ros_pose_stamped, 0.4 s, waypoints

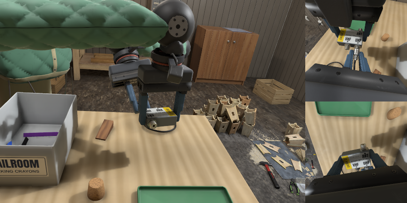R 914 -42 109, 3 -2 -100, -45 -89 1, 75. L 847 -36 104, 72 -22 -66, -44 -88 -18, 17. Camera 1194 -401 372, -58 68 -44, 72 69 10
right_pose: {position: {x: 0.9139, y: -0.0422, z: 0.1087}, orientation: {x: 0.973, y: -0.229, z: 0.017, w: 0.009}}
right_gripper: {position: 0.0746}
left_pose: {position: {x: 0.8469, y: -0.0363, z: 0.1039}, orientation: {x: 0.878, y: -0.245, z: 0.411, w: 0.010}}
left_gripper: {position: 0.0171}

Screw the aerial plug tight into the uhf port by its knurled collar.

right_pose: {position: {x: 0.9140, y: -0.0438, z: 0.1081}, orientation: {x: 0.973, y: -0.230, z: 0.019, w: 0.005}}
right_gripper: {position: 0.0620}
left_pose: {position: {x: 0.8478, y: -0.0363, z: 0.1052}, orientation: {x: 0.747, y: -0.365, z: 0.447, w: -0.330}}
left_gripper: {position: 0.0106}
